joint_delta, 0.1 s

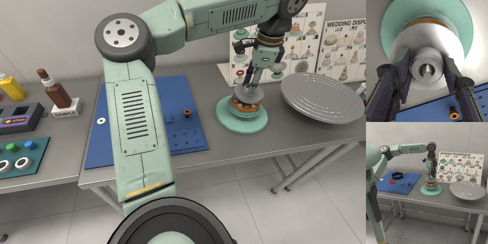R joints -12 114 83 91 66 96 -148, 637 -313 130, 0 0 -100, -92 40 0, 41. Torso joints 560. Base. Head -10 50. Camera 232 -13 485, 63 -11 -77, -17 -99 0

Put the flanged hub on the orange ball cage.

R497488512516511482494494 B500500500 E500499
